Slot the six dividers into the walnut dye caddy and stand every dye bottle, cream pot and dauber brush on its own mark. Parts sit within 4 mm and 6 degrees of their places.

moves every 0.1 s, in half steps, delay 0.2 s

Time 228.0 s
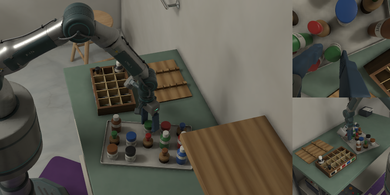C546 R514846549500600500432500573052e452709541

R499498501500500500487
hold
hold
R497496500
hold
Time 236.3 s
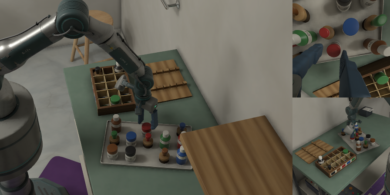C546 R510839545500600500415500553052e448703539

R498504501
R498512501
R498520501
R497522499
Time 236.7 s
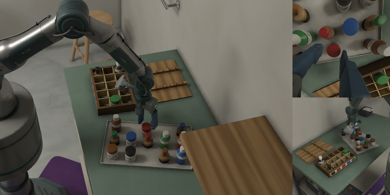C546 R510840545500600500415500553052e448703539

R497520499
R499516498
R500510500
R502504499
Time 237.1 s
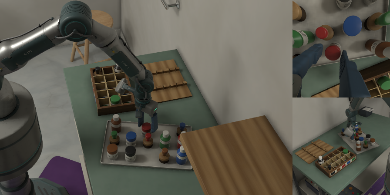C546 R510845545500600500415500553052e450706539

hold
hold
hold
R497496499502500499487
hold
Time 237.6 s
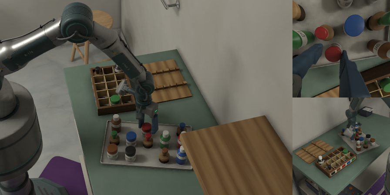C546 R511846544500600500415500553052e451707539

hold
hold
hold
hold
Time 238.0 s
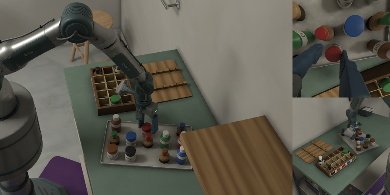C546 R511846544500600501415500553052e451707538

hold
hold
hold
R497498502499500498497
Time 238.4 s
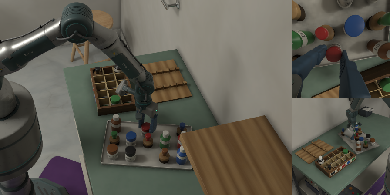C546 R511846544500600501415500553041e451707538

hold
hold
hold
R496478500
R493460504
